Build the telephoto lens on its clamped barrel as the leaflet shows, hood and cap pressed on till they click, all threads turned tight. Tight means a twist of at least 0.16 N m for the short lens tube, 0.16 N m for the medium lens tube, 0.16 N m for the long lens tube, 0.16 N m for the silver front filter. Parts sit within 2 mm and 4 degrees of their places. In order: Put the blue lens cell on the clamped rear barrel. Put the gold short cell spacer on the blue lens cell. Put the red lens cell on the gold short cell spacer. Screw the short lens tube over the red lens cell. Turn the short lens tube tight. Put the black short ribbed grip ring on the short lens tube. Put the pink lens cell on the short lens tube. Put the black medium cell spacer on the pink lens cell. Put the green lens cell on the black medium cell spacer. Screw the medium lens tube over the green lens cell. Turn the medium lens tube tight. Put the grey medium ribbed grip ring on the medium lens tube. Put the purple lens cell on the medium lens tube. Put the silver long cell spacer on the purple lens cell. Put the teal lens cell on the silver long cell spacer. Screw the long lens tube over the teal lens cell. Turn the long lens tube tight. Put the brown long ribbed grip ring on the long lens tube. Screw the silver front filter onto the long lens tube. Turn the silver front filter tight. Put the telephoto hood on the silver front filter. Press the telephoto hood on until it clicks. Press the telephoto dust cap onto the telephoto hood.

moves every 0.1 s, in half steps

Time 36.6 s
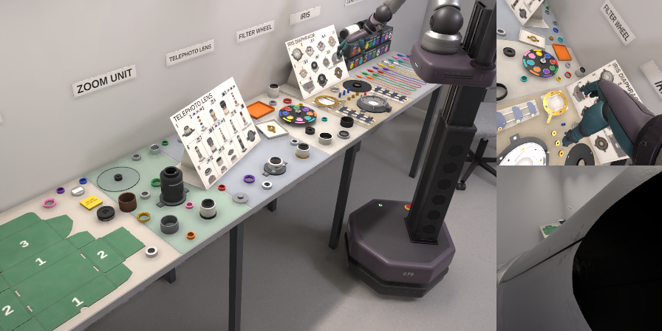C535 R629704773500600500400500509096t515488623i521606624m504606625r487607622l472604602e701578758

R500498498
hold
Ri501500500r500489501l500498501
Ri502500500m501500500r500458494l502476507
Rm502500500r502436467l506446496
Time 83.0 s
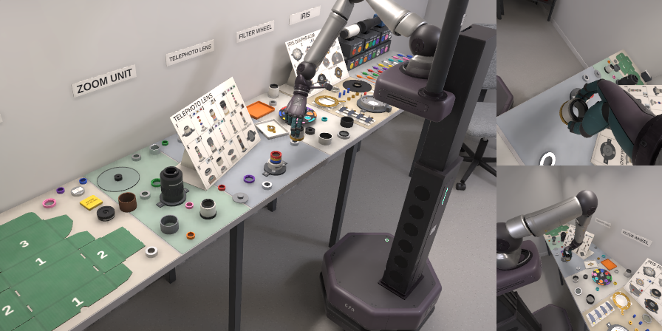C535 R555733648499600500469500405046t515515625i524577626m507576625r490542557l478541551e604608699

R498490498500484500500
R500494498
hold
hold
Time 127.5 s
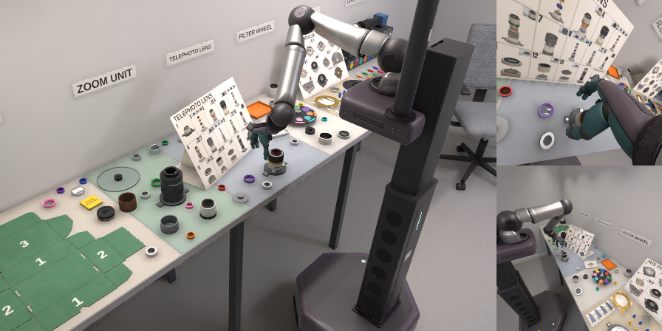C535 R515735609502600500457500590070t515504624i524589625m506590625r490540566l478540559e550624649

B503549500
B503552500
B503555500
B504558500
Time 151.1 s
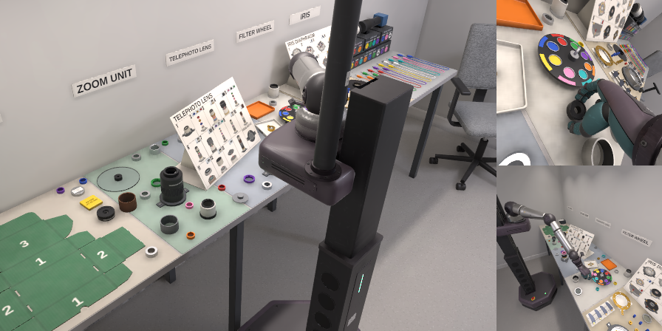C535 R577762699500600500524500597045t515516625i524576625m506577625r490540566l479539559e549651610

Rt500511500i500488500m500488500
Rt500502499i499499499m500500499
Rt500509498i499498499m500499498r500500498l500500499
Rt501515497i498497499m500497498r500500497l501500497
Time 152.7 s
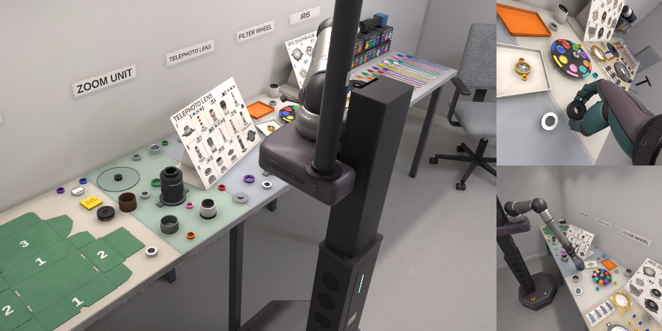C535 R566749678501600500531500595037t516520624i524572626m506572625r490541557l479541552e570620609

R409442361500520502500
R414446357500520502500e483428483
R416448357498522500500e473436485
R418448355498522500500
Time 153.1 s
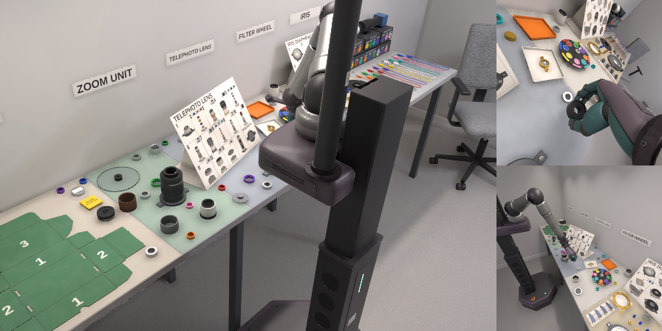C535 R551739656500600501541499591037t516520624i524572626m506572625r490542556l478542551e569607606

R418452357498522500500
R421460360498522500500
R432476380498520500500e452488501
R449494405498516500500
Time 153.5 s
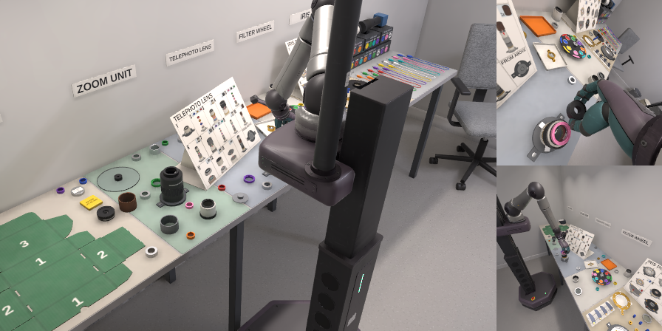C535 R538732634500600500551500586037t516520624i524572626m506572625r490542556l478542551e561600604

R469506438
R484510465
R493508482
R498504492500502500500
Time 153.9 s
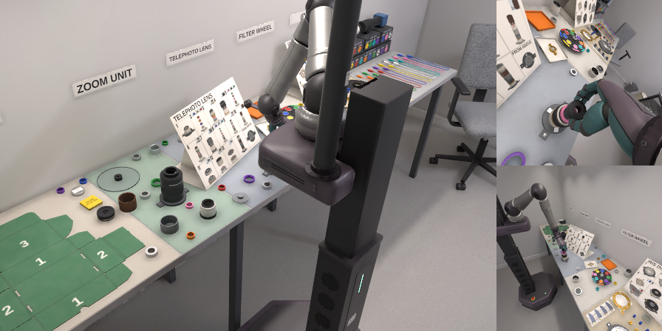C535 R534733626500600500555500584037t516520624i524572626m506572625r490542556l478542551e558602606

Rt500515497
hold
hold
hold
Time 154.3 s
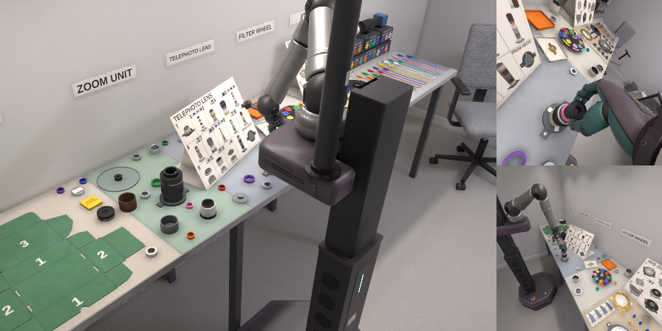C535 R534734626500600500556500583037t515520624i524572626m506572625r490542556l478542551e558603606

hold
R500500500
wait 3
R502512498504500502500
R502524496506500504500
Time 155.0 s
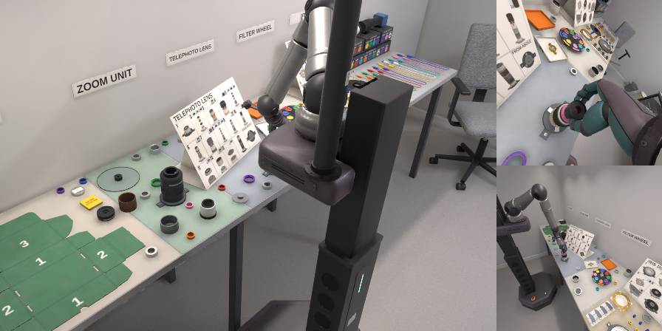C535 R534734626500600500556500583037t515520624i524572626m506572625r490542556l478542551e558603606

R502530496506500504500
R502526496
R500520498
R500514498
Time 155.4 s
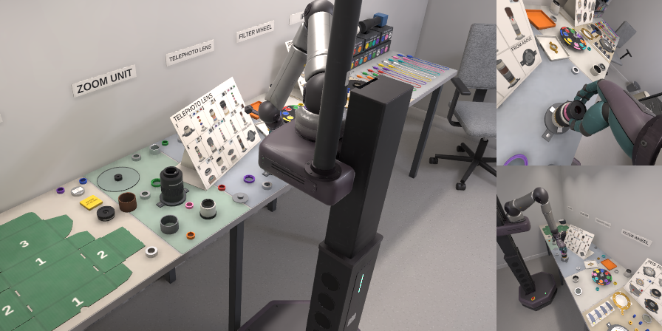C535 R534739626498600503556499583037t515520624i524572626m506572625r490542556l478542551e558608608

hold
hold
hold
R500502498500502500500t501507499i499496499m500497499
Rt501500500i500500501m500499500
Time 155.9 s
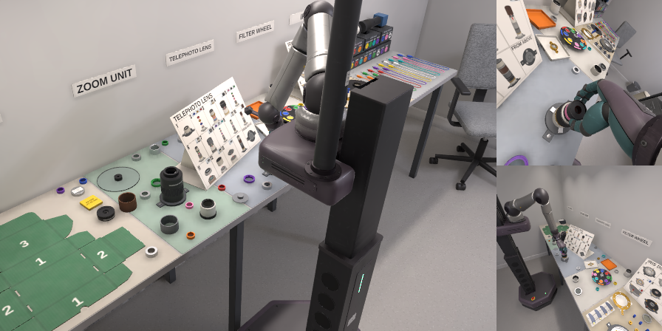C535 R534740626498600503556499583037t515520624i524572625m506572625r490542556l478542551e557609608

R500498496t500498500i500502500m500502500
R500492496t500496500i500504500m500504500
R500476496t500492500i500509499m500509500r500499502l500499501
R500454498500498500500m500508500r500497503l500498504
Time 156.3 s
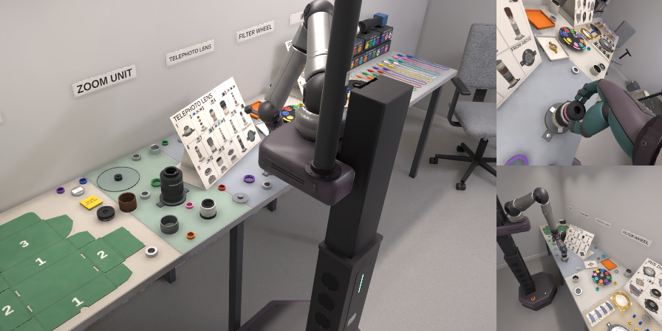C535 R534738626498600503556499583050t515514624i524579625m506579625r490542557l478541552e557608608

R500416498t500496500m500505500r500498506l500499503e516422467
R492386496i499501500r500499504l501499505e515392451
R461378488r500500503e493394448
R419388480r500500502l500500503
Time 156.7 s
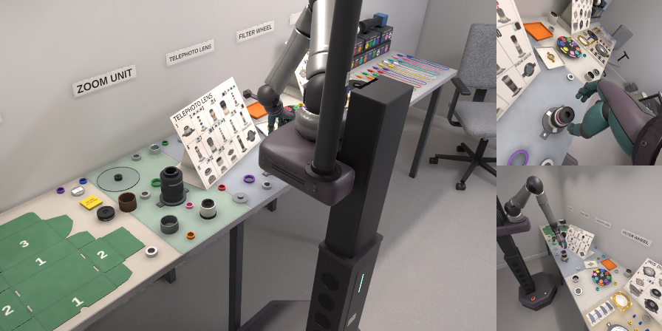C535 R531721626498600503556499583055t515512624i523582625m506582625r490540562l479540557e559593601

R381408470r500500502l500500502
R362424467498500500500r500500502l500500502
R352432462r500500502e423476480
R350434462r500500502e425488484
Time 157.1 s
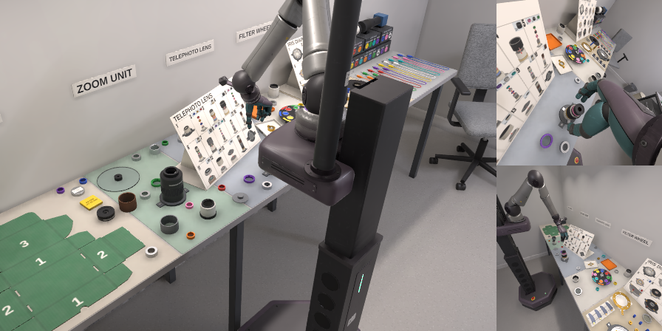C535 R508708621498600503556499583055t515512624i523582625m506582625r490540565l478540559e548585596

R350434462498500500500
R352436462
R350436462498500498500
R350436462l500499501
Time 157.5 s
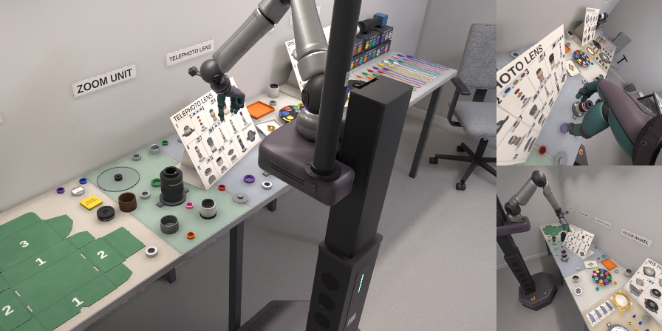C535 R484698615499600502556499583055t515512624i523582625m506582625r490540566l478540559e535584593

R350436462
R352436462498500500500
R352436462
R352436462498498500500
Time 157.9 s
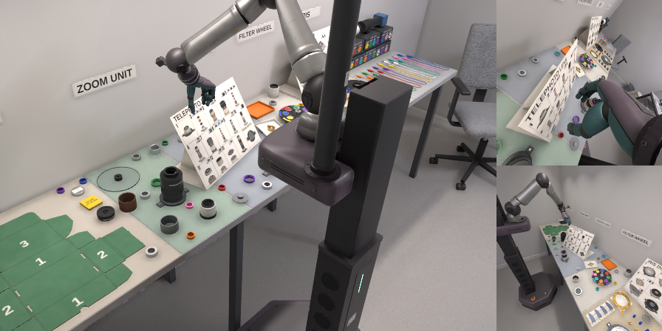C535 R459687609500600501556499583055t515512624i523582625m506582625r490540566l478539560e521586589

R352438462
R352446462498500500500
R354476464
R362516467
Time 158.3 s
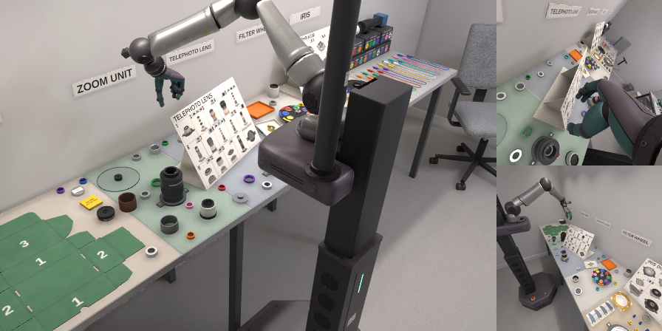C535 R434680603500600500556500583055t515512624i523582625m506582625r490540566l478539560e504592583

R395572474
R435618482
R468648492
R486660497
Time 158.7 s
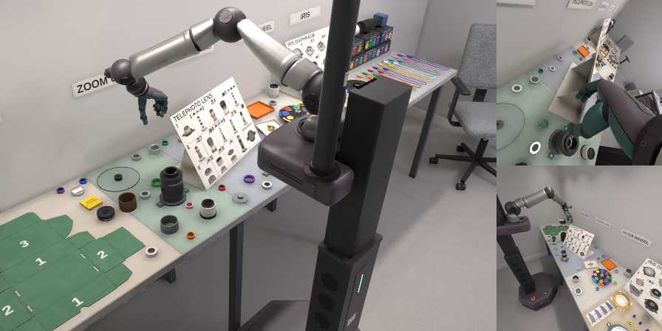C535 R422699600501600500556500583055t515512624i523582625m506582625r490540566l478539560e490607579

R490664497
R492664496
R492666496
R494664496
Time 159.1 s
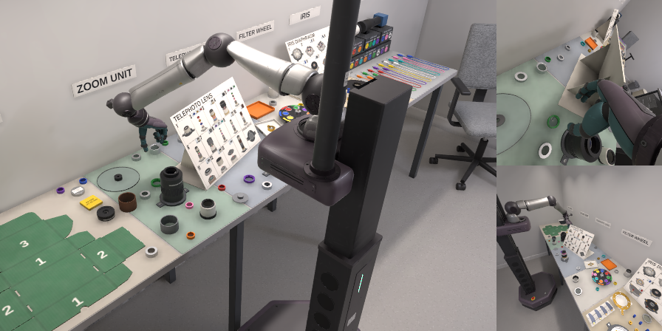C535 R420726599500600500556500583055t515512624i523582625m506582625r490540566l478539560e483626577

R496660498
R498648500
R502620500
R504586500
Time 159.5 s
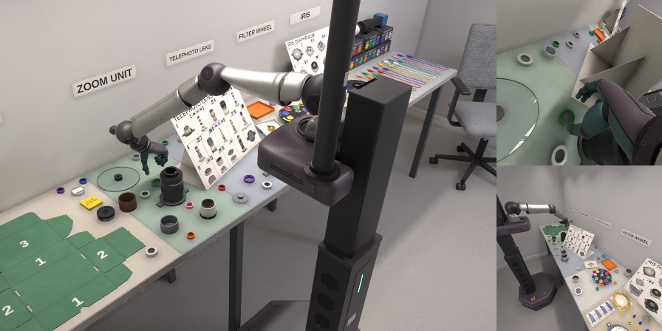C535 R419749599500600500556500583055t515512624i523582625m506582625r490540566l478539560e479646571

R504550500
R504526500
R502510500
hold
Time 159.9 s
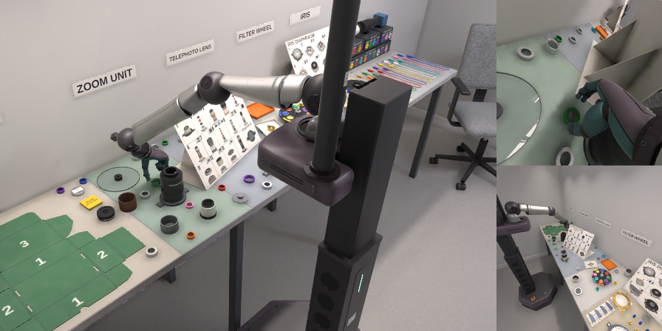C535 R420754599500600500556500583055t515512624i523582625m506582625r490540566l478539560e479652568

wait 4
R504498500
hold
hold
R508510492
R513524487
R513536487
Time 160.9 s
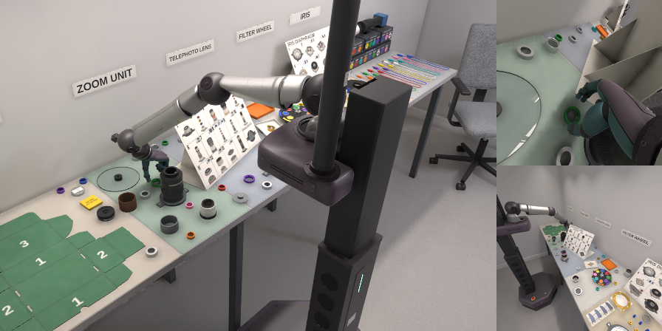C535 R420756598500600500556500583055t515512624i523582625m506582625r490540566l478539560e479653568

R508536492
R504528498
R502520498
hold
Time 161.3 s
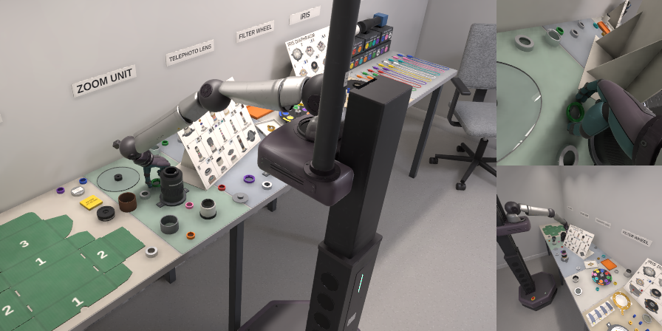C535 R421761598500600500556500583055t515512624i523582625m506582625r490540566l478539560e479657566

hold
R504500500
hold
hold
Rt500512500i500488500m500488500
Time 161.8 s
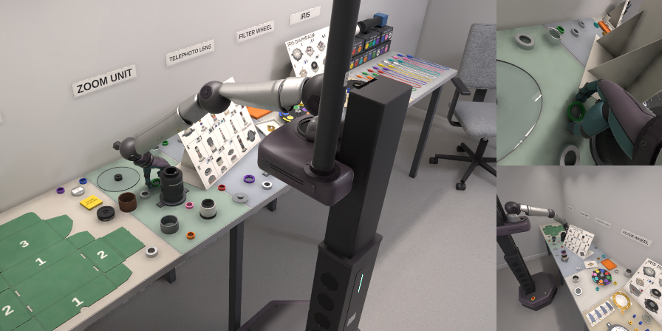C535 R421762597500600500556500583054t515512624i523581625m506581625r490540566l478539560e479658566

hold
Rt500512500i500488500m500488500
Rt500500499i500499500m500499500
Rt500505499i500498499m500498499l501500499
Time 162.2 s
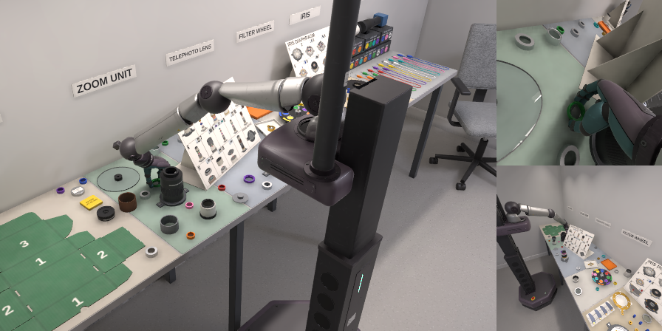C535 R421762598500600500556500583040t515518625i524572626m506573626r490540566l478539560e479658566

Rt501512498i499496499m500496498r500500497l501500497
Rt501516498i499494499m500494498
Rt501515497r500500497
R502486500t501515497i499492498m500492498r500500497l501501497
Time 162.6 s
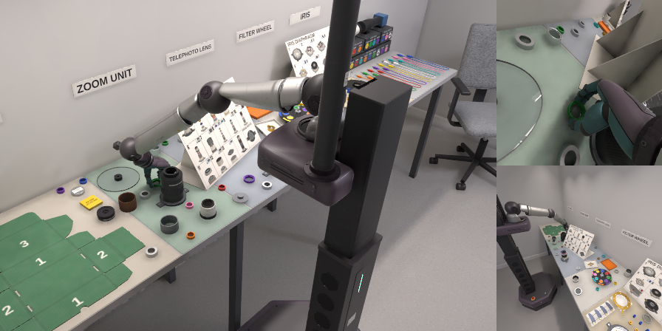C535 R421762597500600500556500583037t515520624i523572626m506573625r490540563l479539557e479658566

R502466500r500500497
R504430500i499491498
R506392498r500500497l500500498
R508360498
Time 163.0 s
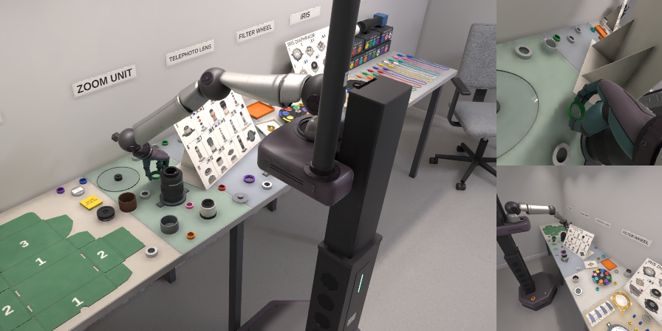C535 R421751597500600500556500583037t515520624i523572625m506572625r491540559l479540554e479649570

R512342497r500501497l500500498
R514336495
R516332495
R518332493i499492499r499501499l500501499
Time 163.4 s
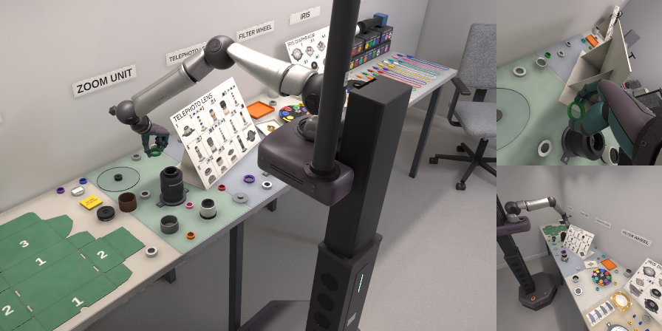C535 R423724597500600500556500583037t515520624i524572625m506572625r491541557l479540552e483627578

R518332493
R539350486500498498500
R573380476500496498500t500515497r500502499l500501499
R612428468500486498500
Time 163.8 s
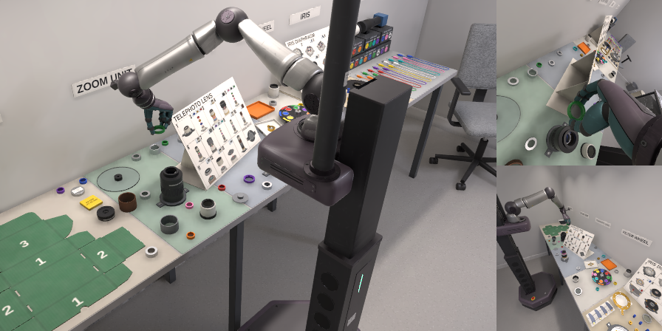C535 R430701594500600500554500584037t515520624i524572626m506572625r490542556l478541551e491608581

R640478469500474500500
R654518474500464500500
R661540483498456500500e594446539
R663548495498454498500
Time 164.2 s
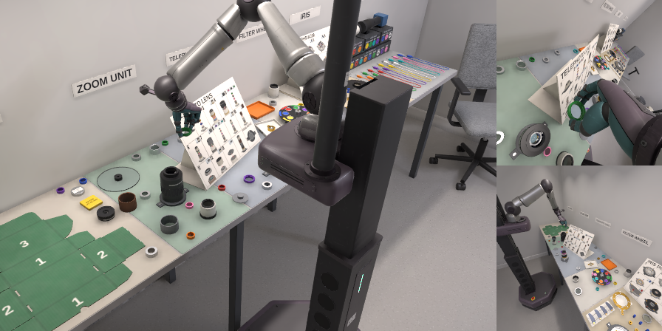C535 R454703591499600501536499593037t515520624i524572626m506573625r490543556l478541551e506594586

R664548507498452498500
R663548519498452498500
R661546529498452500500e598476531
R658546541498454500500e606484534
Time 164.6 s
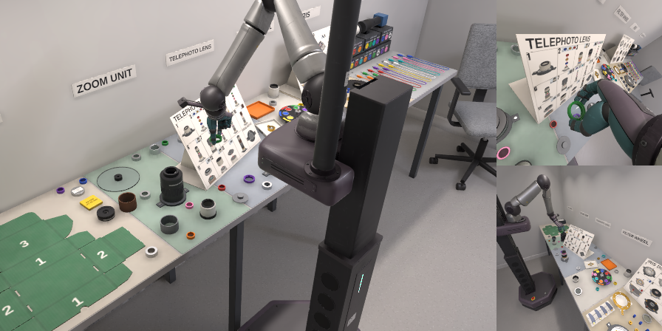C535 R480711594500600500510500600037t515520624i524572626m506573625r490543556l478541551e521588592

R654544550500454500500e614494534
R649542560500456500500e624500533
R645542568500456500500e635506529
R642540576500458500500e645510522
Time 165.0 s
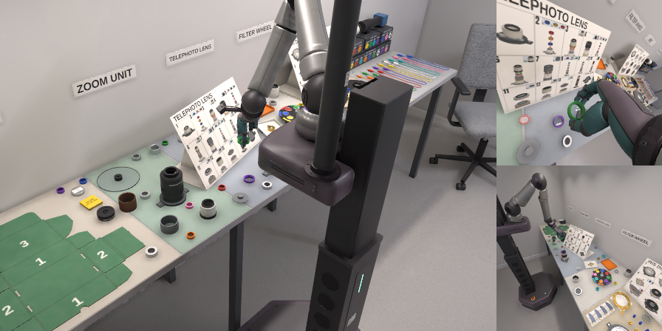C535 R504718605500600500485500599037t515520624i524572626m506573625r490543556l478541551e541588597

R638540582500460500500e654514512
R632538587500460500500e654518502
R625536589500462500500e651524492
R608534580500468500500e631528489
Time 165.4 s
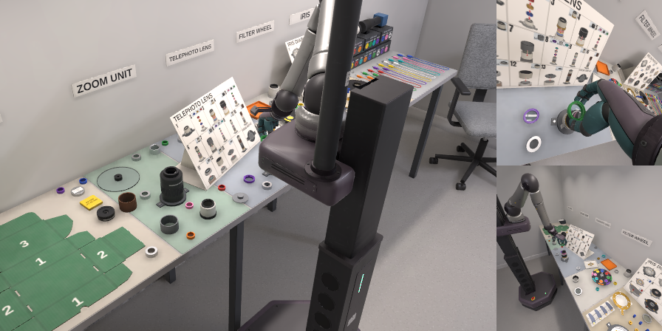C535 R525725619500600499464500593037t515520624i524572626m506573625r490543556l478541551e566590599

R583532561502476500500
R554528539
R529520522502492500500
hold
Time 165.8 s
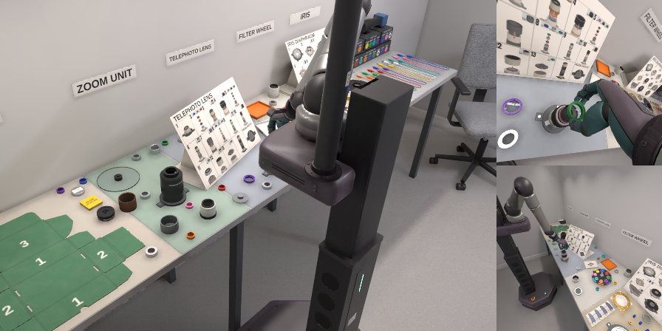C535 R534729626500600500456500590037t515520624i524572626m506573625r490543556l478541551e579595598

hold
hold
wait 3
R496500496
hold
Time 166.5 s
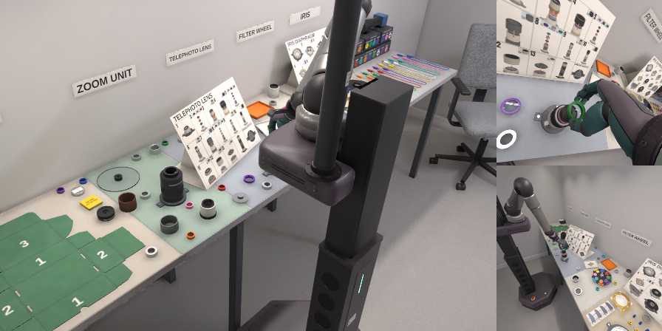C535 R534730627500600500456500590037t515520624i524572626m506573625r490543556l478541551e580596598

hold
hold
hold
R498512496
R498524496
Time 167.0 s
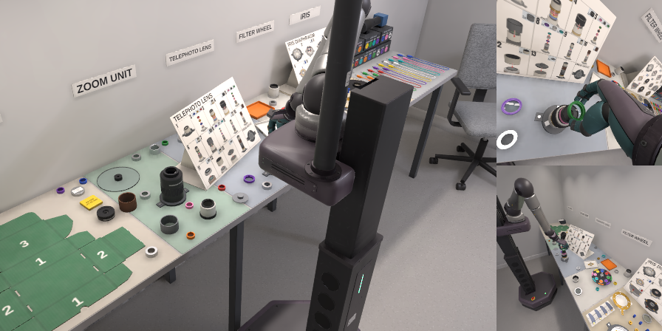C535 R533731626500600500456500590037t515520624i524572626m506573625r490543556l478541551e580597598

R498530496
R500526498
R500520498
R500514498
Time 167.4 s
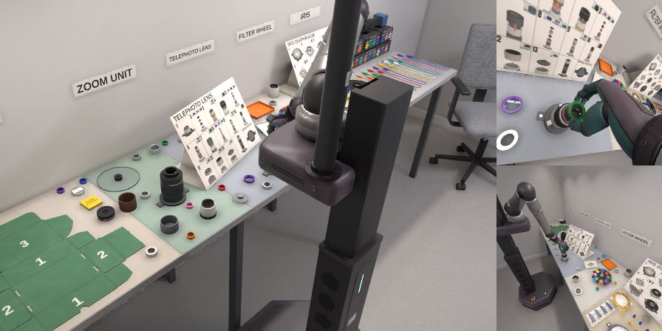C535 R533735626500600500456500590037t515520624i524572626m506573625r490543556l478541551e580601601

Rt502514497
hold
hold
R500502496500502500500t501511498i500494498m500494498
R500500496500504500500t500504500i500498500m500498500
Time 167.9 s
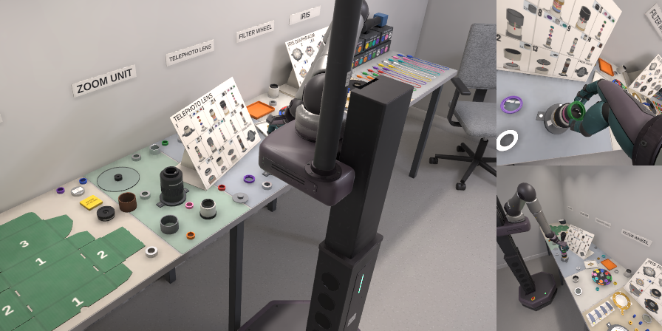C535 R533736626500600500456500590037t515519624i524571625m506572625r490543556l478541551e580602601

R500498496t500499500i500501500m500501500
R500492496t500497500i499504500m500504500
R498478496500498500500t500495500i499505500m500505500
R493464490500494500500t500487500i500515500m500514500r500500503l500500503
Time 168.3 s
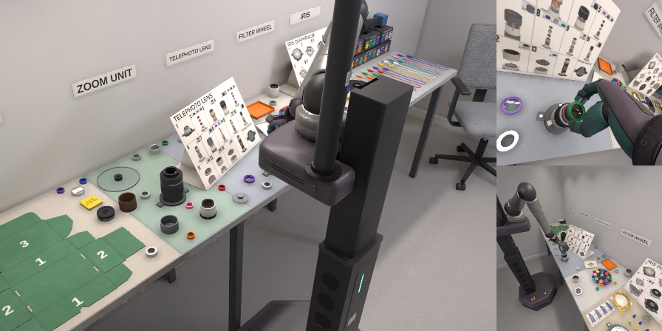C535 R533735626500600500457500590044t515516624i523575625m506576625r490543556l478541551e579601601

R468460462500484500500t500490500i500512500m500511500r500499504l500499503
R440466429500476500500t500494500r500498507l501498506e474474497
R413486401500466500500i500501500r500499504
R402508387500462500500r500501503l500500503
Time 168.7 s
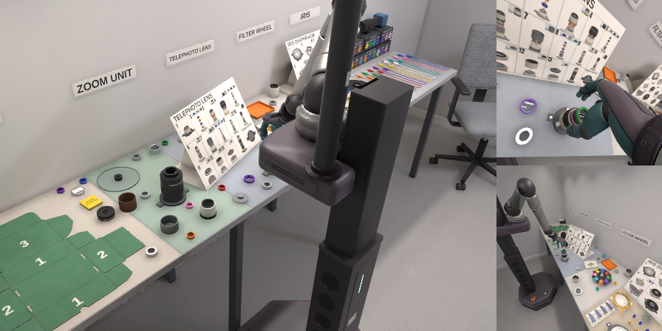C535 R525729617500600500447500585064t515507624i523587625m506587625r490541562l479539557e575596600

R396524380500460500500r500500502l500500502
R396530378500460500500l500500502e416556540
R396530376500460500500e406562537
R396532376500460500500r500499502e396566532
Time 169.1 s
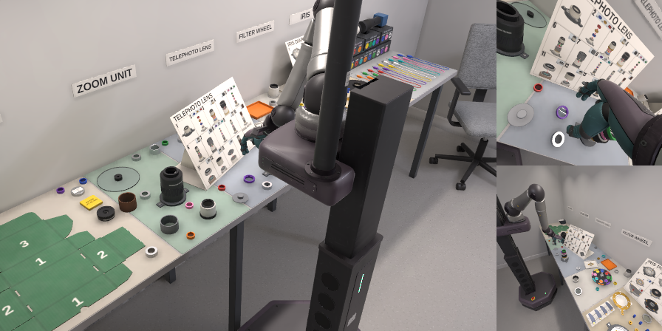C535 R508734598500600500429500571064t515507624i523586626m506587625r490541564l478539559e562604606

R396530376500458500500e385566524
R396532376500460500500e373566515
R396532378500460500500e370566505
R396532378500462500500
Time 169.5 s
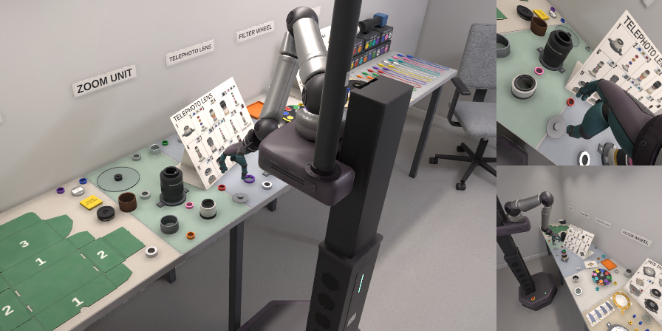C535 R491739578500600500415500552064t515507624i523586626m506587625r490540566l478540559e542615609

R400530380500472500500
R408530387500482500500
R429530412e401562475
R451530439
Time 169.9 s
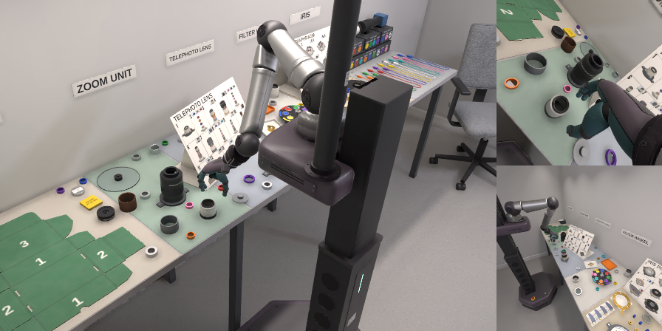C535 R475744560501600500409500541064t515507624i523586626m506587625r490540566l478540559e520625605

R474526467
R489518483
hold
hold
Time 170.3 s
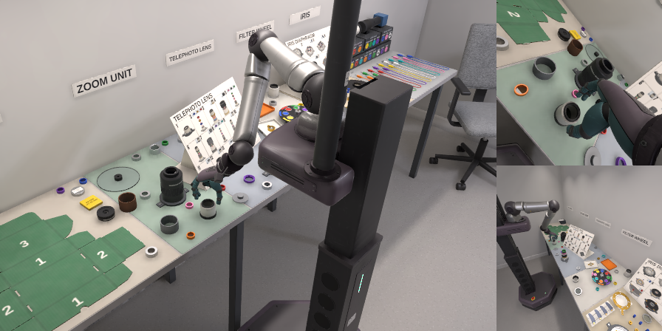C535 R472748556500600500409500541064t515507624i523586626m506587625r490540566l478540559e515631604

hold
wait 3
R504500502
hold
hold
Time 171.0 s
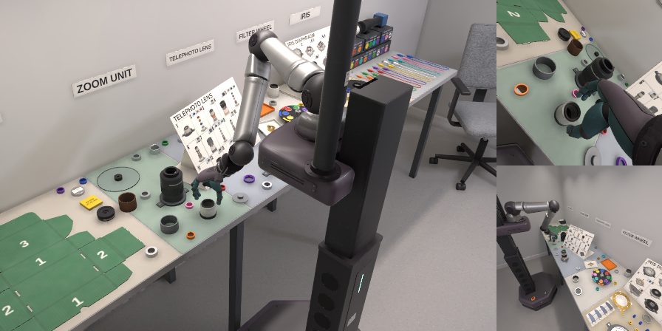C535 R472748556500600500409500541064t515507624i523586626m506587625r490540566l478540559e516631604

R502498500
hold
hold
R502524498
R502544498
